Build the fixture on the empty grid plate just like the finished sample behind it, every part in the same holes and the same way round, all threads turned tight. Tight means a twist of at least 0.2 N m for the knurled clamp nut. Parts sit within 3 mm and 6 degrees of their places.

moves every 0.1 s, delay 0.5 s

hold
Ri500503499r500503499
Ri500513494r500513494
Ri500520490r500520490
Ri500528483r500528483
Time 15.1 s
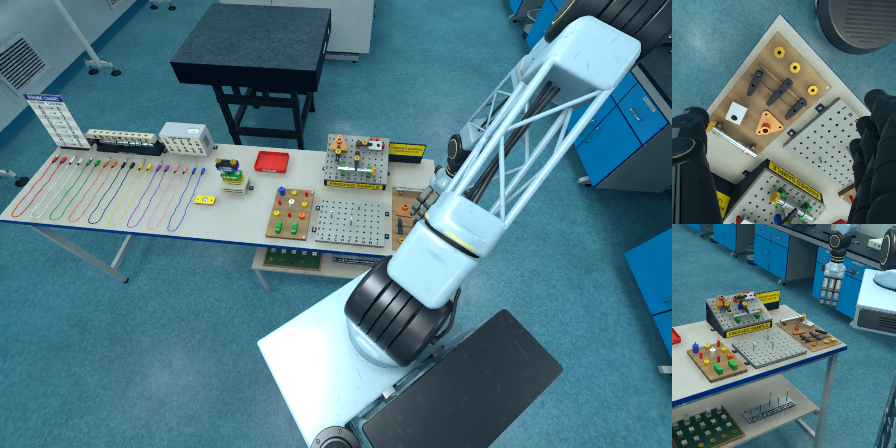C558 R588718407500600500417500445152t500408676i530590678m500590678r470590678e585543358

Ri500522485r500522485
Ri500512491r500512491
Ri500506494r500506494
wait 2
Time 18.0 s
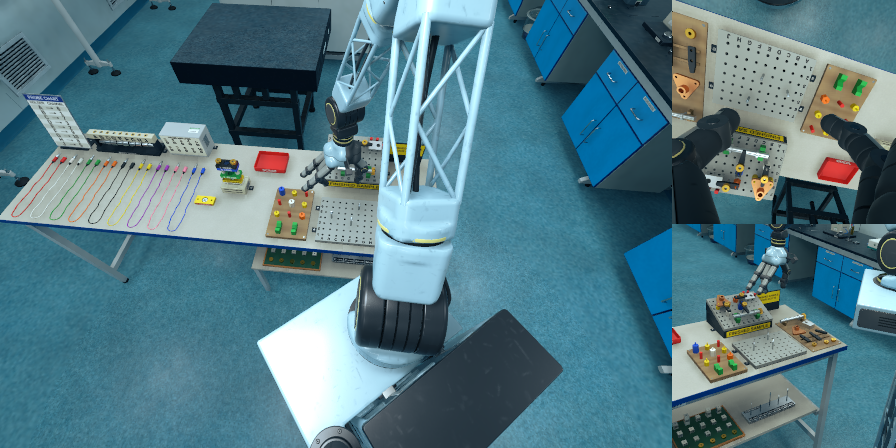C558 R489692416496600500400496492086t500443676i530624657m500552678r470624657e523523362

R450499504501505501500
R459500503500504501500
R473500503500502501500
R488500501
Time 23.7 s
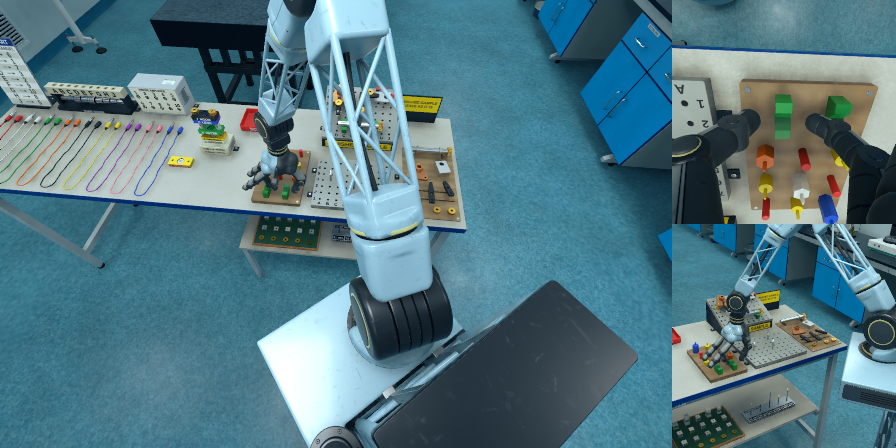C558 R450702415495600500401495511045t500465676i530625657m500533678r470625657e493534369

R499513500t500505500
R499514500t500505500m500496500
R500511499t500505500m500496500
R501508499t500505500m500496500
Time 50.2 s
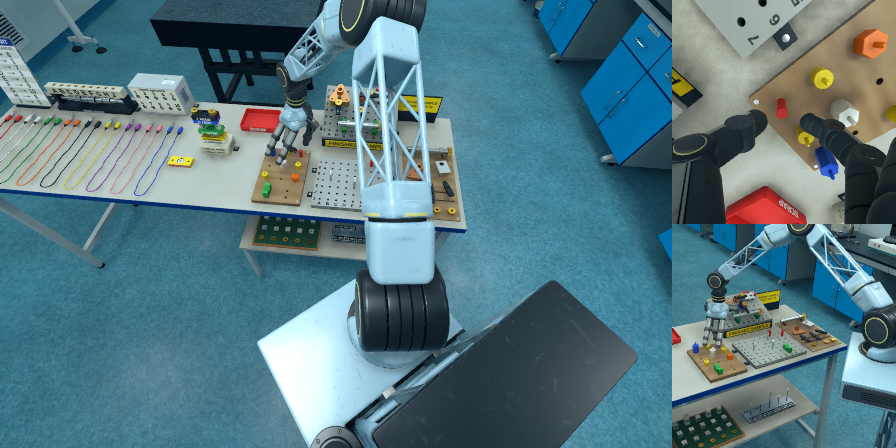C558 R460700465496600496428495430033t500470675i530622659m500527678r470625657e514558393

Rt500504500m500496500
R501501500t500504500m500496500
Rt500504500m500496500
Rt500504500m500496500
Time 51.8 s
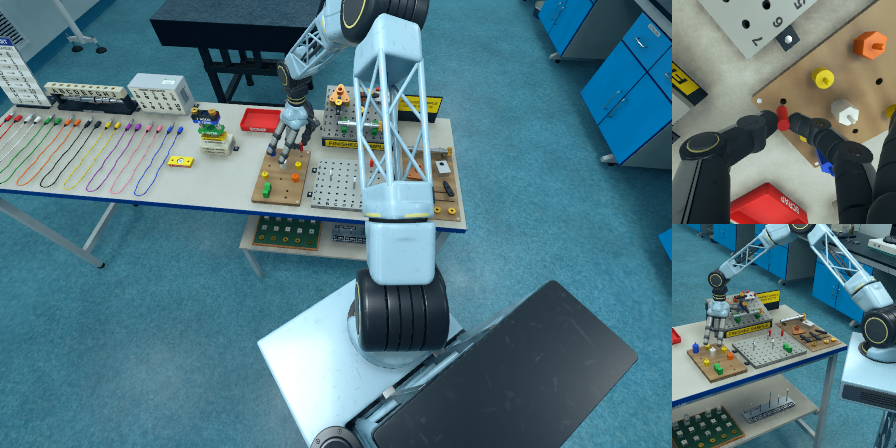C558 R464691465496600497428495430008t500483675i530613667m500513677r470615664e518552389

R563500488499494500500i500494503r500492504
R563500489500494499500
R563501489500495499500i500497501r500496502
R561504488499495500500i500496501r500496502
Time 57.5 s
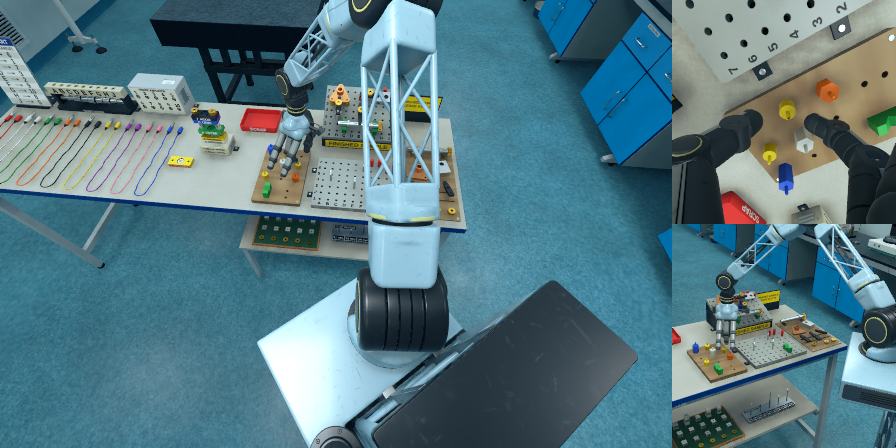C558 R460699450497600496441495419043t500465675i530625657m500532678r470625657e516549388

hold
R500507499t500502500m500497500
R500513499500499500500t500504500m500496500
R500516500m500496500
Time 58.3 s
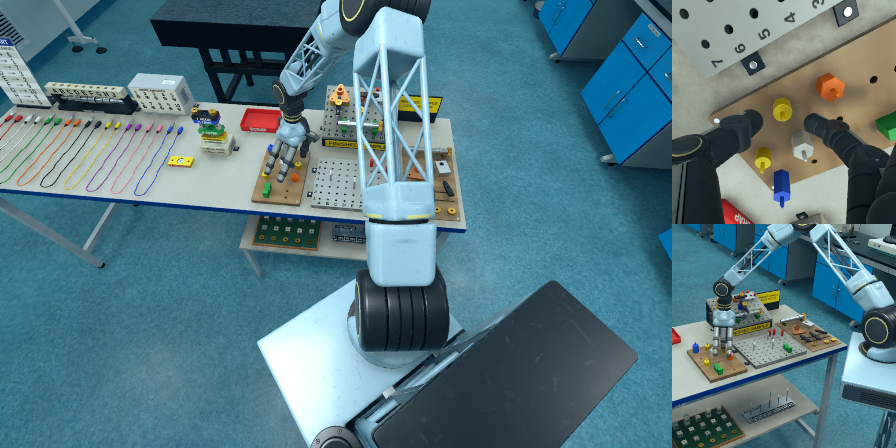C558 R459705450497600496442495419039t500468675i530625657m500529678r470625657e514553390

Rt500504500m500495500
Rt500505500m500494499
Rt500505500m500494500
R500499500t500505500m500495500
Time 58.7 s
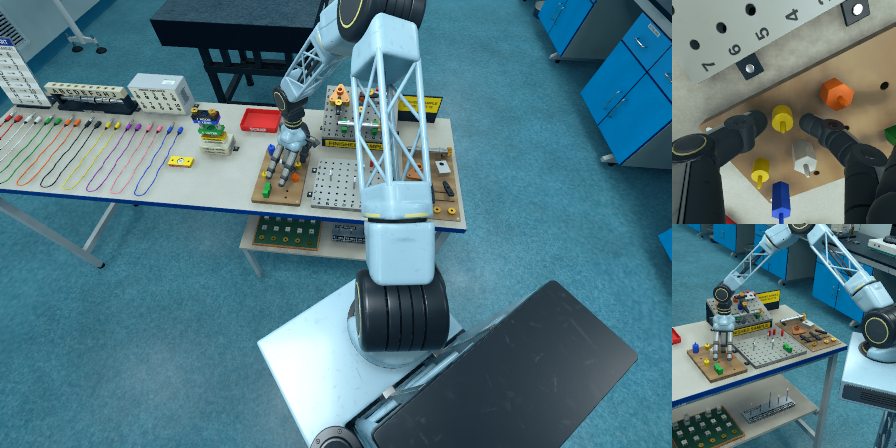C558 R459708450497600496442495419031t500471675i530625657m500525678r470625657e514556392

R500496499t500501500m500499500
R500491499t500506498i500498501m500489496r500497502
R501484500t500513495i500495504m500478490r500494505
R503474501t500519492i500493506m500471486r500493506
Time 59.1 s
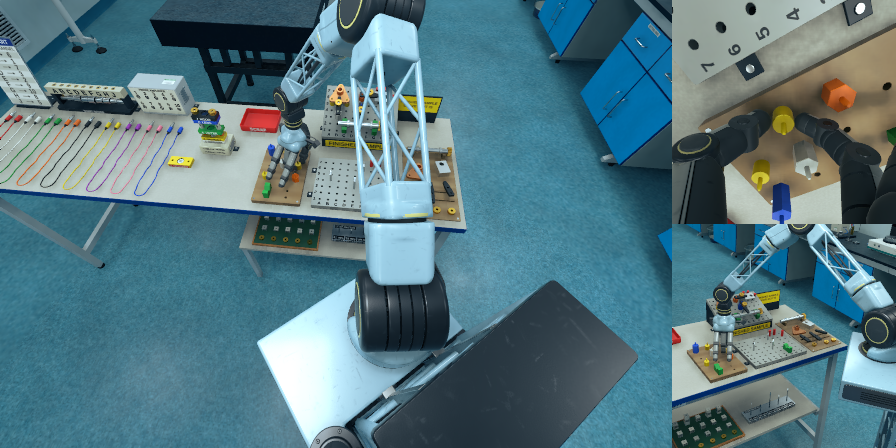C558 R459709450497600496442495419021t500476676i530625657m500520678r470625657e514556392

R508468502499502500500i500492506m500473487r500492506
R522467503499510500500t500519492i500492506m500472487r500492506
R536472506500520500500i500492506r500492506
R544481507500532500500t500518493i500492505r500492505
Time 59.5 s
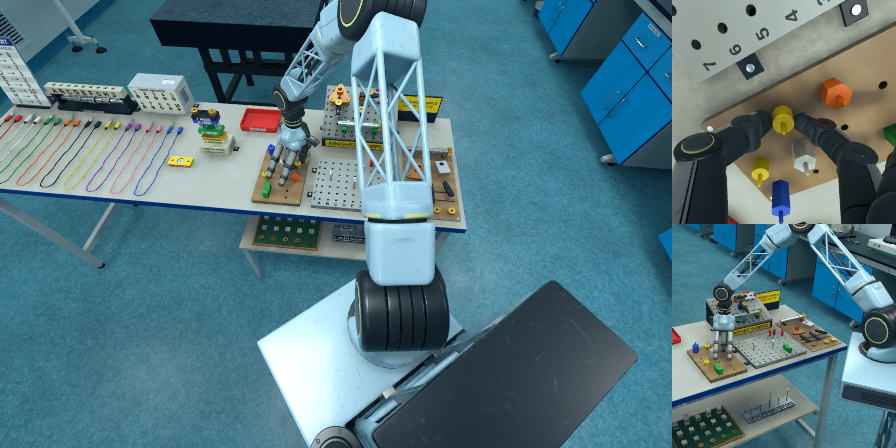C558 R459704450497600496442495419017t500477676i530621660m500517678r470621660e514554390

R545492508500540500500i500492505r500492505
R545502508500544500500i500492505r500492505
R544510508500542500500i500492505r500492505
R537518506500531500500i500492504r500492505
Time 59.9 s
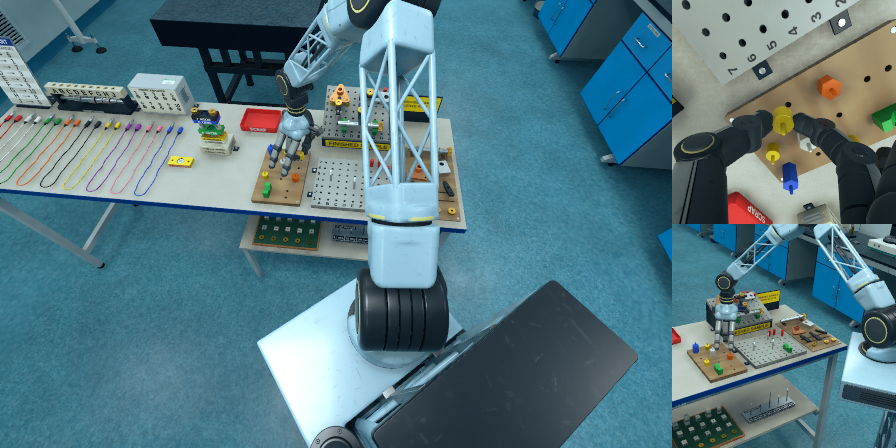C558 R469692452496600497428495431016t500478675i530612667m500517678r470612667e519545385

R528525505500517500500
R515526503500507499500
R507521501i500496501r500499500
R501512499
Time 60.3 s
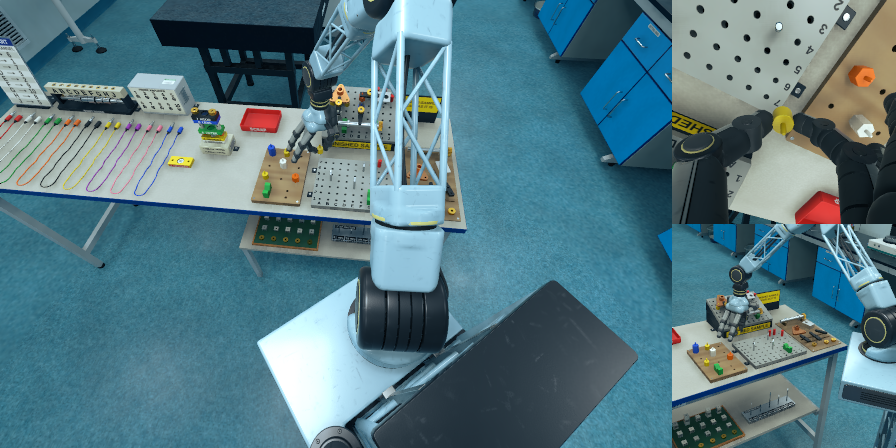C558 R485692455495600499403494477016t500478675i530603672m500517678r470603672e523541381

R500504500500499500500
Rr500498500
hold
hold
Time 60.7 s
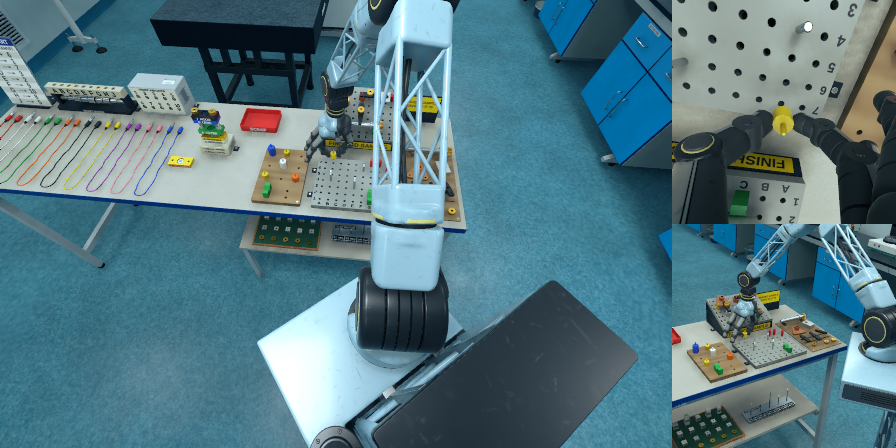C558 R493703456495600499400495493016t500478675i530596676m500517678r470597676e524546385

hold
R500500500
R500502500499500500500
R500504500
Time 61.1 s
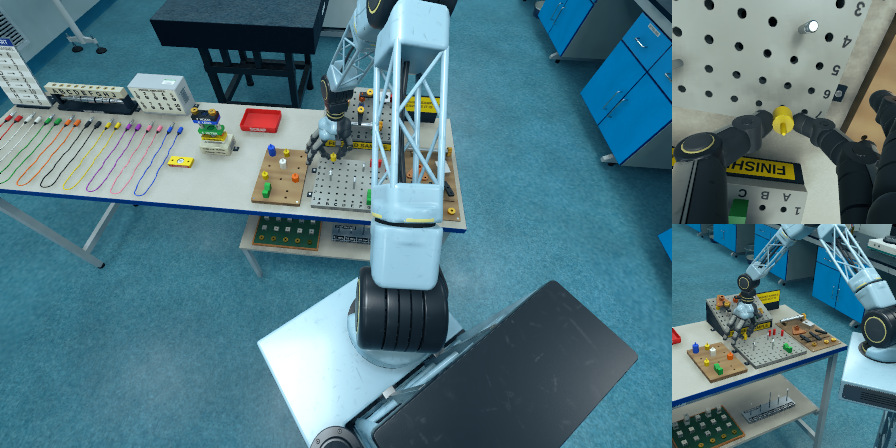C558 R493703456495600499400495493016t500478675i530594676m500517678r470595676e524547386

R500505500
R500505500
R500505500
R500506500
R500506500
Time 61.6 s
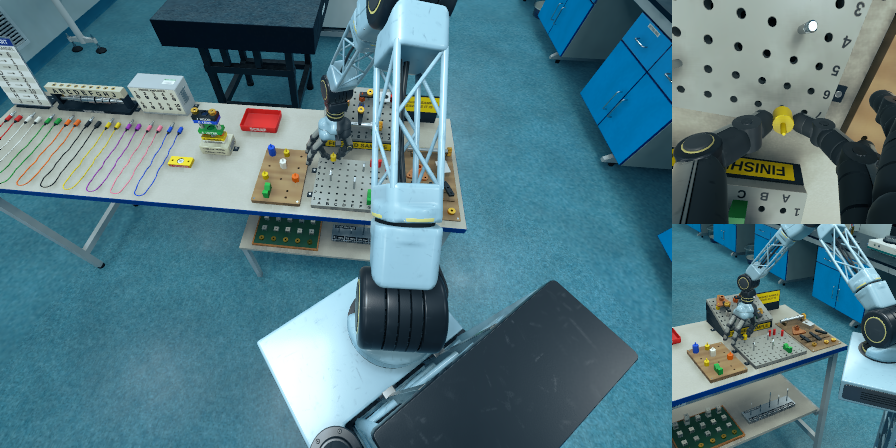C558 R493704456495600498400495493016t500478675i530594676m500517678r470595676e524547386

R500506500
R500504500
hold
hold
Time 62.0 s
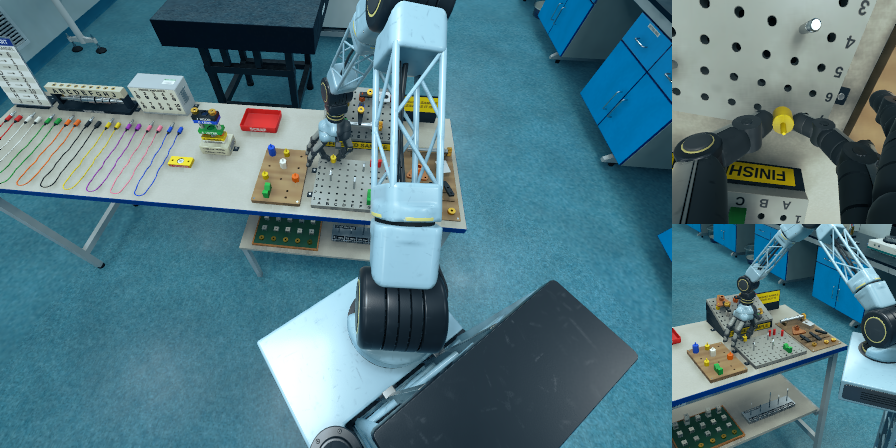C558 R493706456495600498400495493016t500478675i530594676m500517678r470595676e524549387

hold
R500501500t500509497m500485495
Rt500501500m500499500
Rt500499500m500501500
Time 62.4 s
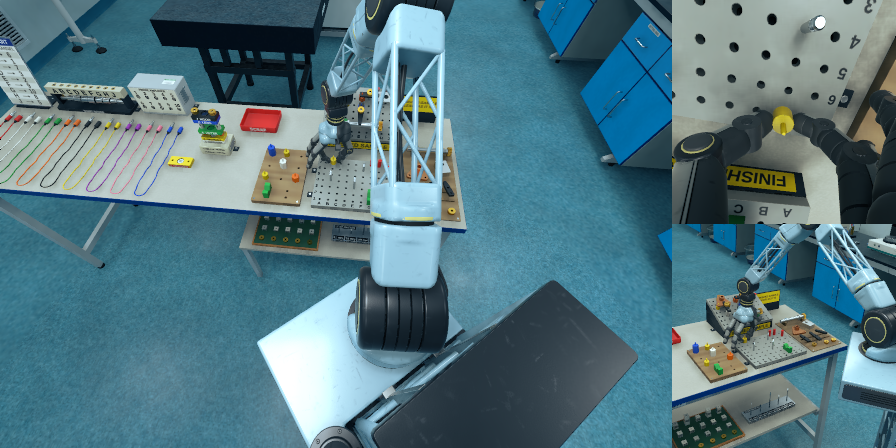C558 R493708456495600498400495493016t500478675i530594676m500517678r470595676e524550388

hold
R500500500t500499499m500500499
R500497500t500499500i500502499m500501500r500502499
R500492500t500495500i500506498m500505500r500505498
R499486500t500490500i500517491m500511500r500517491
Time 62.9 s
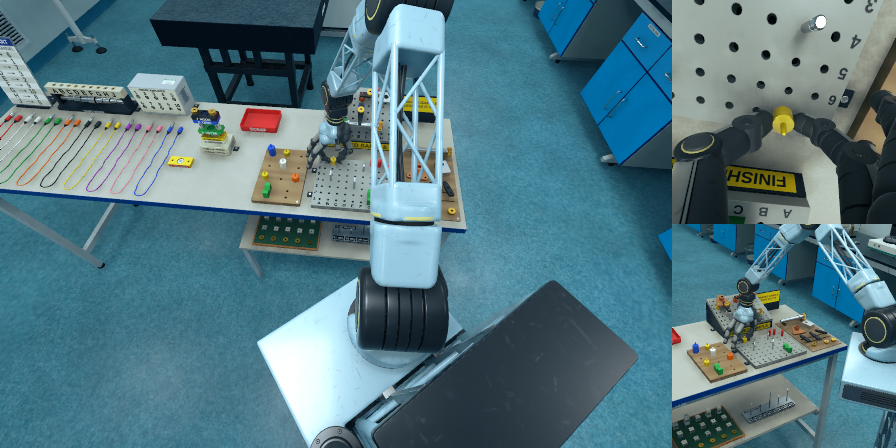C558 R493708456495600498400495493020t500476676i530594676m500519678r470595676e524550388

R496477499t500488500i500520489m500513500r500520488
R490471499t500492500i500519488m500509500r500519488
R475469497500501500500t500497500i500514490r500513490
R459473496500502500500i500509493r500508493
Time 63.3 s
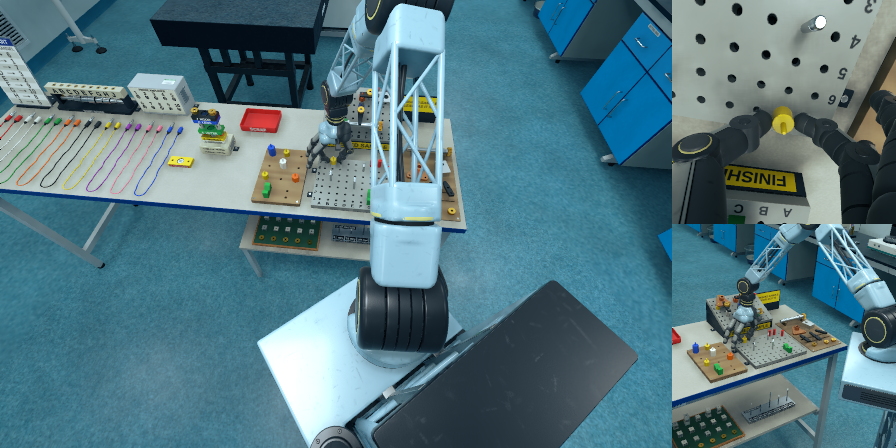C558 R493706456495600498400495493025t500474675i530598674m500522678r470599674e524549388

R445482494500505500500i500506495r500504496
R439491494500507500500r500503497
R437497494501508500500r500506495
R439501494501508500500r500503497
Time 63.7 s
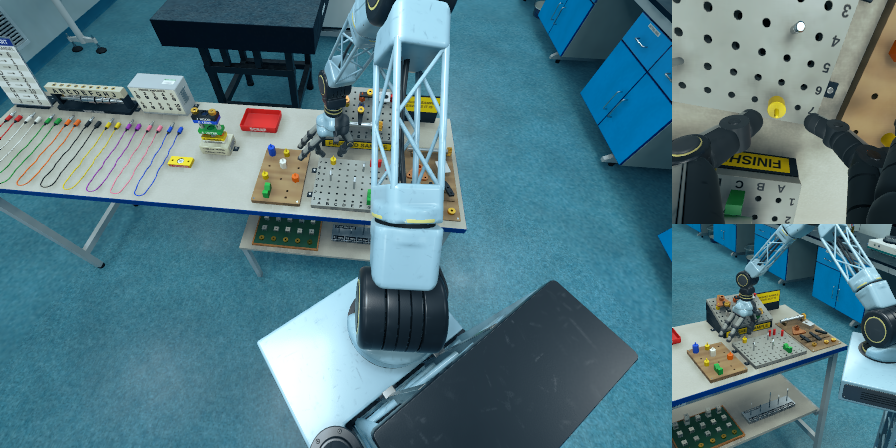C558 R488697456495600499400495493045t500465675i530619662m500533678r470620661e522543383

R445506494501506500500r500505496
R454512495500504500500r500503497
R469518497
R484521499
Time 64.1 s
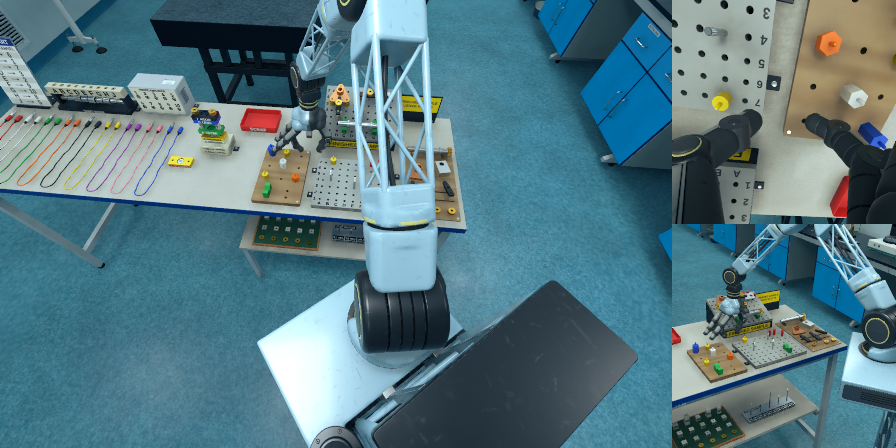C558 R462692453495600500400495503045t500465675i530624658m500533678r470620661e508542380

R494514500
hold
R500499500
hold
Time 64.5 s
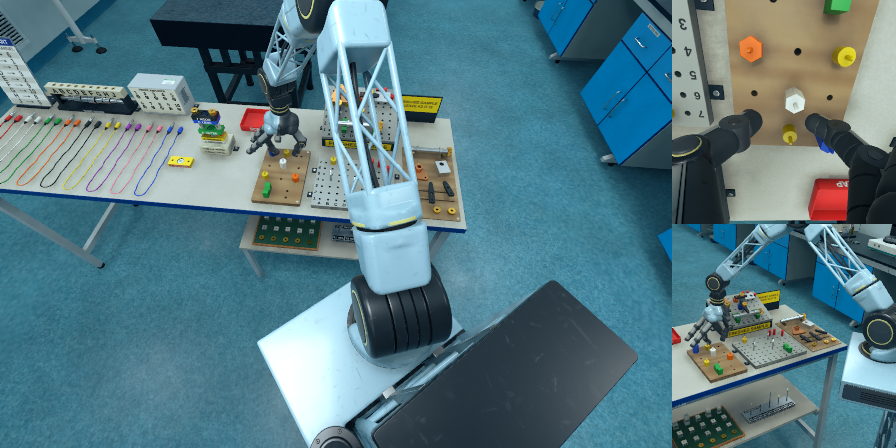C558 R445697451495600500400495508045t500465675i530624657m500533678r470624657e495546382

hold
R500506500500501500500t500503500m500497500
R500512499500502501500t500504500m500495500
R500515499500502501500t500504500
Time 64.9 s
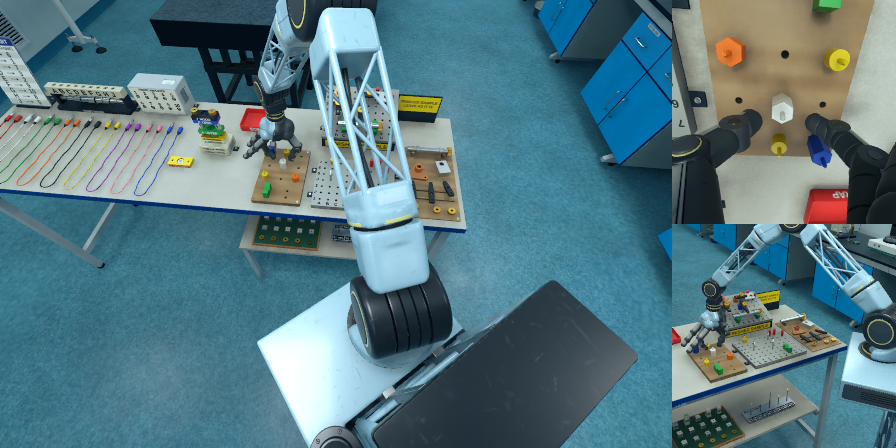C558 R445700451495600500400495508045t500465675i530624657m500533678r470624657e493548383

R501513500t500504500m500495500
R500509500t500504500m500495500
R500506500t500504500m500495500
Rt500504500m500495500
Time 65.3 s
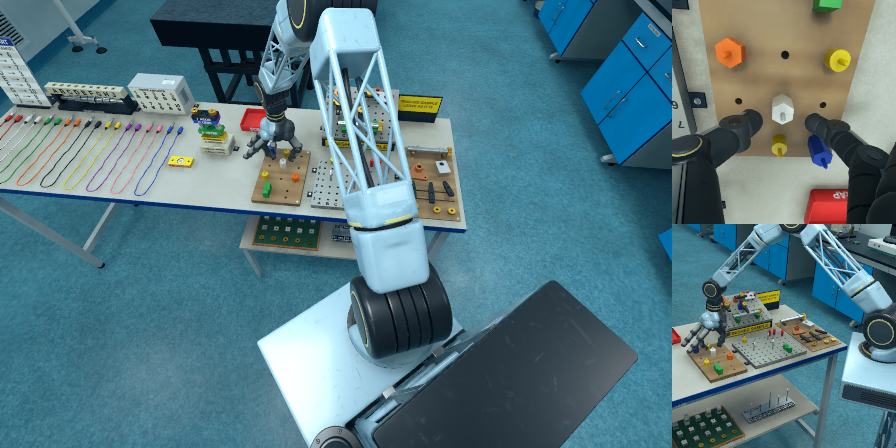C558 R445703451494600500401494510039t500467675i530624657m500530678r470624657e493550384

Rt500504500m500495500
Rt500504500m500495500
Rt500504501m500495500
R500498500t500500501m500499500
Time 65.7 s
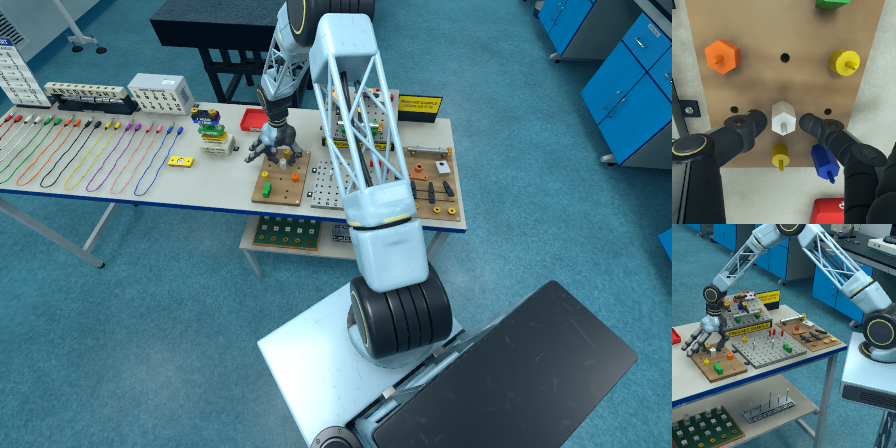C558 R445706451494600500401494510031t500471675i530624657m500525678r470624657e493552385

R500496500t500505498i500499501m500490496r500498502
R500491499t500512495i500495504m500479491r500493506
R500484499t500519492i500491507m500472487
R503474498t500518493i500492507r500492506
